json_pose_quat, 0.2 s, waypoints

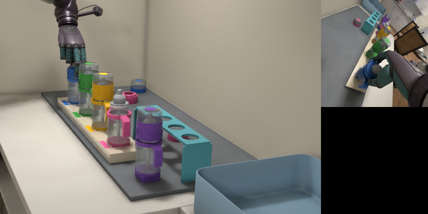R 545 208 938, 0 -1 -100, -6 -100 1, 51, tips 12 13 124, 24 79 125, 7 79 125, -10 43 56, -22 41 51. Base. Camera 102 -1340 1315, 41 87 -29, 91 -41 4
{"arm": {"position": [0.545, 0.208, 0.938], "rotation": [0.003, 0.999, -0.032, -0.001], "gripper": 0.051, "thumb": [0.012, 0.013, 0.124], "index": [0.024, 0.079, 0.125], "middle": [0.007, 0.079, 0.125], "ring": [-0.010, 0.043, 0.056], "little": [-0.022, 0.041, 0.051]}, "base": [0.000, 0.000, 0.000]}

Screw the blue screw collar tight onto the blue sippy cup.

{"arm": {"position": [0.545, 0.208, 0.939], "rotation": [0.003, 0.999, -0.041, 0.000], "gripper": 0.037, "thumb": [0.021, 0.025, 0.123], "index": [0.023, 0.073, 0.124], "middle": [0.006, 0.070, 0.123], "little": [-0.021, 0.041, 0.051]}}
